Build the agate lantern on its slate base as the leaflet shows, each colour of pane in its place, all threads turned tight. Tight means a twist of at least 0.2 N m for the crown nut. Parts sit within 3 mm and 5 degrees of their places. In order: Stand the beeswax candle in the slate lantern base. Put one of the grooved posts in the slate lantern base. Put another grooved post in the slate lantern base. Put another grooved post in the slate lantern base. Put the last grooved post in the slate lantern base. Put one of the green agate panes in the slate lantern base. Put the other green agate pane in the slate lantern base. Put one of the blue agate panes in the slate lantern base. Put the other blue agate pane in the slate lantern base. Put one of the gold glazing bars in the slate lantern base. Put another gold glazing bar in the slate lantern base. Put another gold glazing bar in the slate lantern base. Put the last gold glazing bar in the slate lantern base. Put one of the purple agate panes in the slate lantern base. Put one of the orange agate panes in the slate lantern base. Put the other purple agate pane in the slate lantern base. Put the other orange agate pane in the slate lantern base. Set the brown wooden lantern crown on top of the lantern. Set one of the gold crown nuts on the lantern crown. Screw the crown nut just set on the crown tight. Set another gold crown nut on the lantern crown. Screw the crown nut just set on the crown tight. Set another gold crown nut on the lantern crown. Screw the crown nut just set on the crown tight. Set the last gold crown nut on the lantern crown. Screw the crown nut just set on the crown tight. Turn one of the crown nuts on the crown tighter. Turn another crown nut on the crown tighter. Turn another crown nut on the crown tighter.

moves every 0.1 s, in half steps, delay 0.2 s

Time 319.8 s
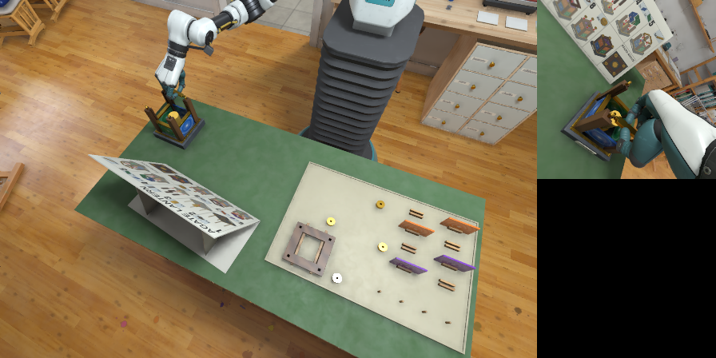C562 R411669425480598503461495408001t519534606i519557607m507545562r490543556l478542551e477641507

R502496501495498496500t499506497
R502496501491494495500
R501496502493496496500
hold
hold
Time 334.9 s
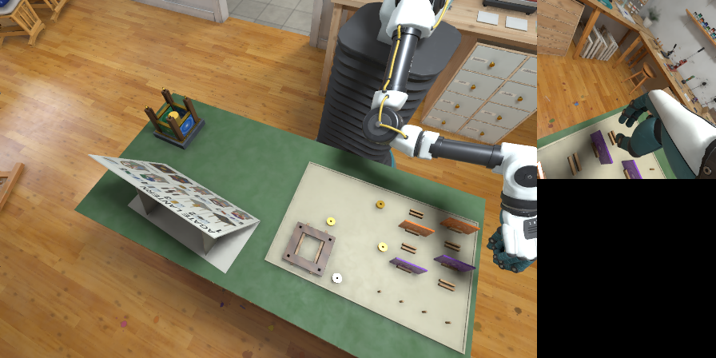C562 R629665284495599490518491402015t515530624i523559624m506561624r490540565l479539559e574646368

R489510501503528497500t501512497i499495499m500495499l501500497
R489510503502526499500t500497501i500502501m500501501r500500501l500500501
R489510503503526497500t499492503i501505502r500500502l500500502
R491510501503526497500
R489516503503528497500t499496501r500500501l500500501
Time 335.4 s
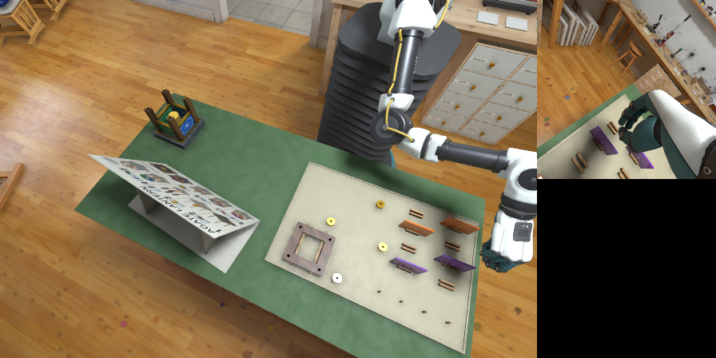C562 R627668284496600495492495400005t516539622i523558625m506559624r490540564l479539558e580650369

R491518503503528497500i500501500m500501500r500500501
R489522503503528497500
R489528501503526497500
R491540501501520496500
R495548503501514498500
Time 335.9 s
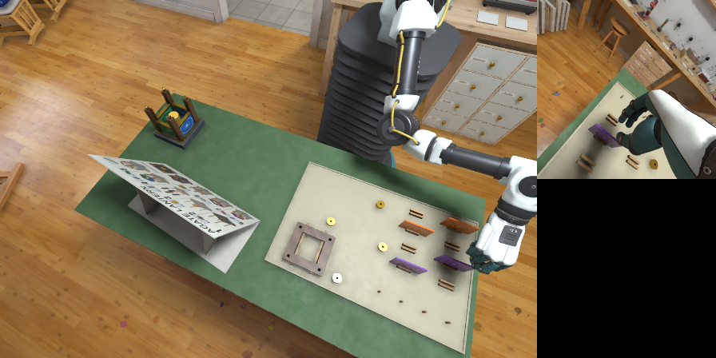C562 R624674284499600499467499406014t515532624i524561626m506562625r490540566l478539559e586652370

R497554503500508500500
R499554504
R499544504
R499530504
R499514502
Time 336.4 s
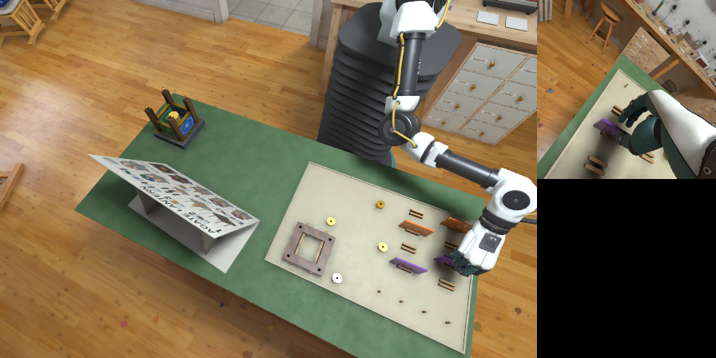C562 R623688284500600500458500409014t515532624i524561626m506562625r490540566l478539559e589655373

R499502502
hold
hold
Rt500505500i500494500m500495500
hold
Rt500505500i500494500m500495500
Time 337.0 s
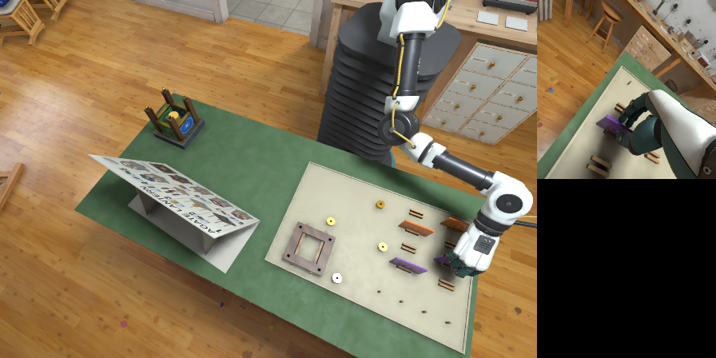C562 R623692284500600500458500409014t515532624i524561626m506562625r490540566l478539559e589657374

Rt500504500i500493500m500495500
Rt500504500m500495500
Rt500499500i499498499m500495500
Rt500504498i499495498m500499499
Rt501510497i498494498m500498498r500501498l501500499
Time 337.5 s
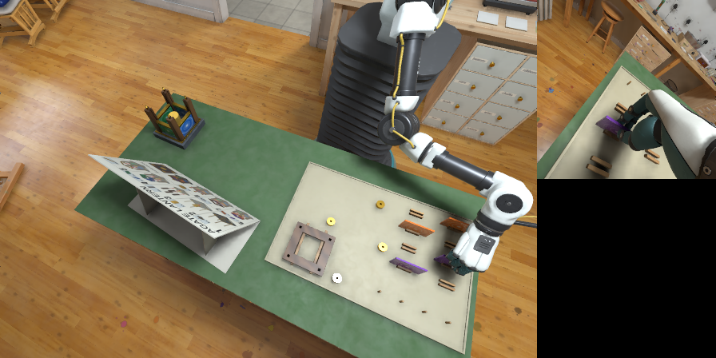C562 R623691284500600500458500409002t515537625i525554627m506554626r490540566l478539559e589657374

Rt502516494i499493497m500497497r500500497l501500497
Ri498493497
R501486504t501514495i498492497m499495498r500500497
R501470502r500500497l501501498
R499444502l501501498
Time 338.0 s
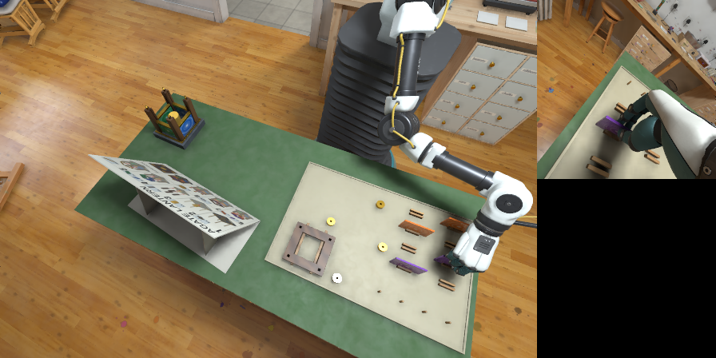C562 R623692284500600500458500409000t515538624i525553626m507554625r490540563l479539557e589657374

R499420502m500494497r500500497l500501498
R499398502
R499386502t502513496r500501497l500500498
R499382502
R501378504l500501498
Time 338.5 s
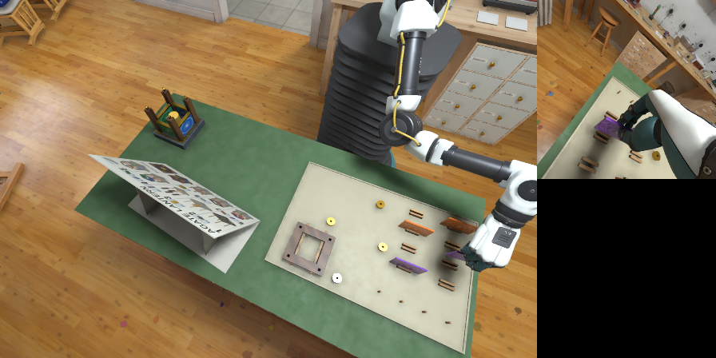C562 R623673284500600499458499409000t514538624i524553626m506554625r490540559l479540554e588652370

R499392504r499501498
R499412502
R499446502
R499474504r500502499l500501499
hold
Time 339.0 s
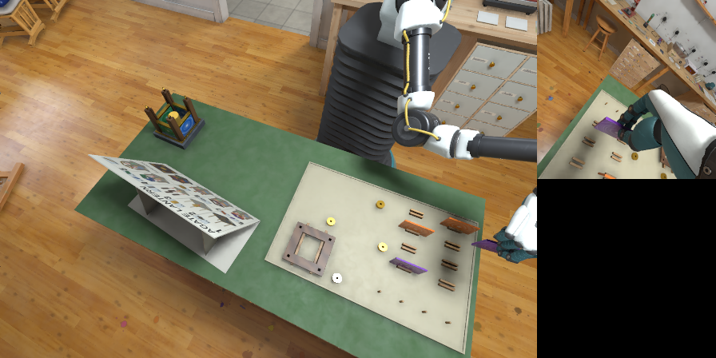C562 R623647284500600500458500409000t515538624i524552626m507554625r490542556l478541552e592643362

hold
hold
R501496502 B500500498
B499499492
B497497484
B495496476
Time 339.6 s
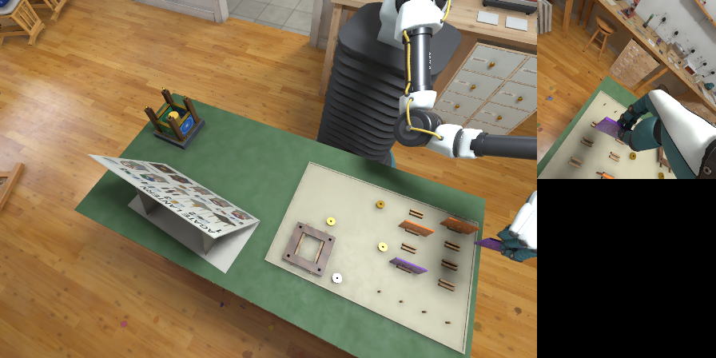C562 R622645284500600500458500409000t515538624i524552626m507554625r490543556l478542551e593641361

B494494467
B493493458
B491492452
B490491444
B489490438
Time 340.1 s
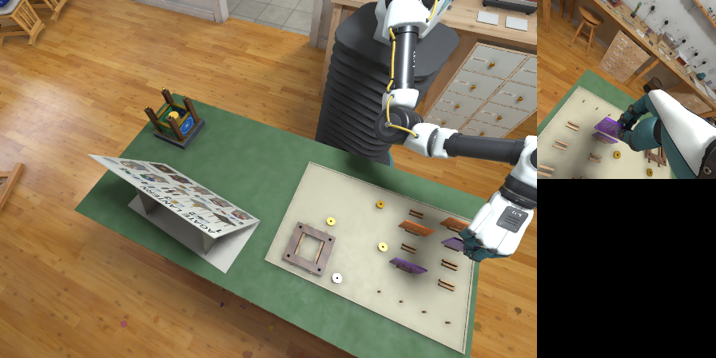C562 R600646284500600500449500414000t515538624i524552626m507554625r490543556l478542551e578641364

B487490432
B486489428
B486488424
B486488422
B485488419
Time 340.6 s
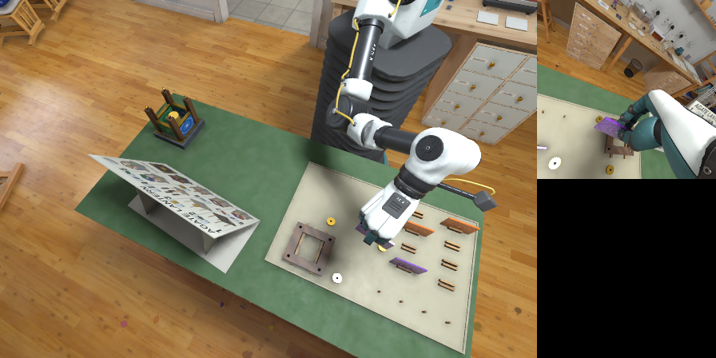C562 R548646293500600500430500429000t515538624i524552626m507554625r490543556l478542551e546641376

Rt503513495 B485487417
B485487417
B485487418
B485487420
B485488421
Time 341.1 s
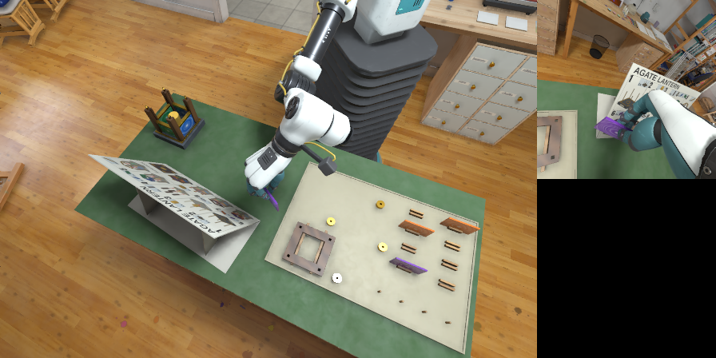C562 R487646321500600500412500453000t515538624i524553626m507554625r490543556l478542551e511641401

B486489426
B487489429
B488490435
B489491441
B491492448
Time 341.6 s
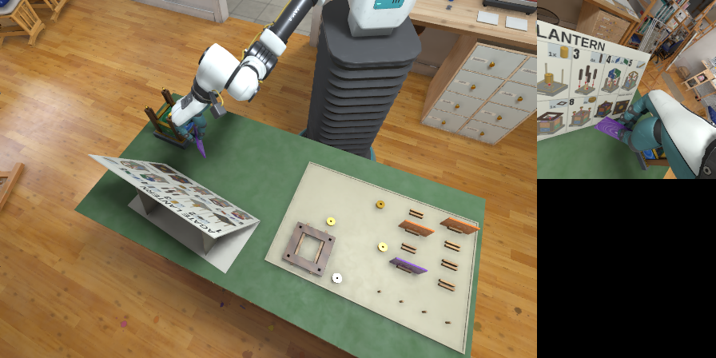C562 R440645365500600500402500480000t515538624i524553626m507554625r490543556l478542551e485641434

B492492454
B493494462
B495495470
B496496479
B498498487
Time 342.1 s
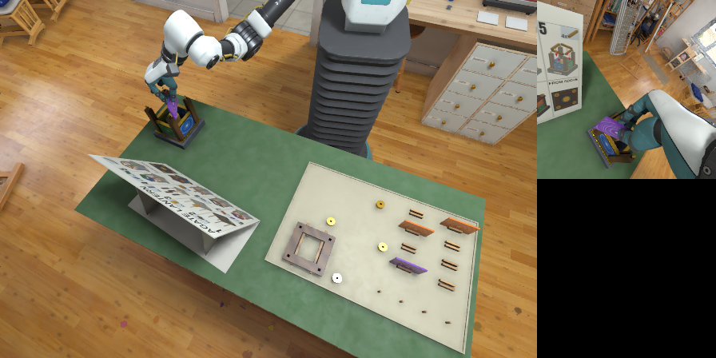C562 R416646400500600500400500499000t515538624i524553626m507554625r490543556l478542551e474641459

hold
hold
hold
hold
hold
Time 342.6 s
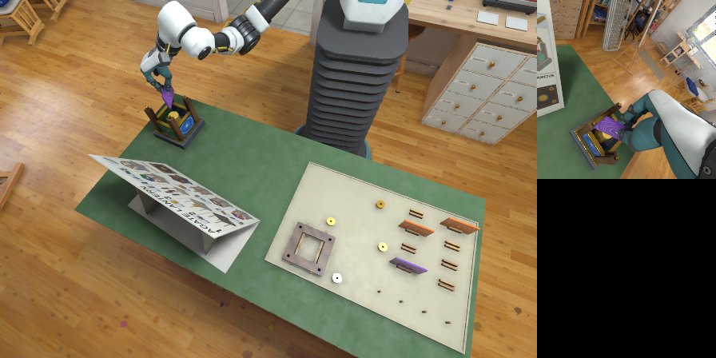C562 R412645408500600500400500504000t515538624i524553626m507554625r490543556l478542551e472642465

R501494502500498500500
R496492499501484502500
R490488497501470502500
R482484497501454504500
R476480495501442504500t503513496i498493498m499493496
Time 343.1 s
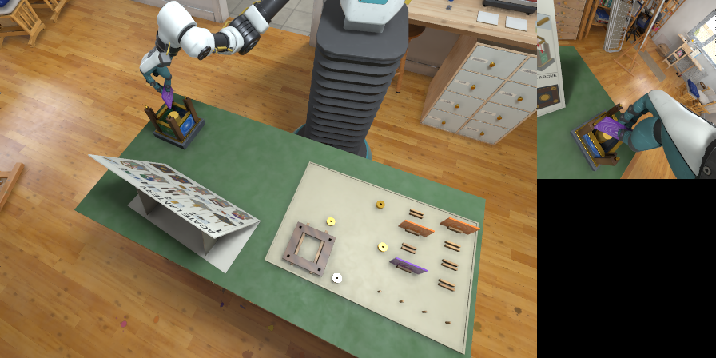C562 R412645408499600501400499499000t515538624i524553626m507554625r490543556l478542551e472641466

R476480495502436507500
R477482493500436506500
R477488493498436506500
R475494494498436506500
R476512495498438506500
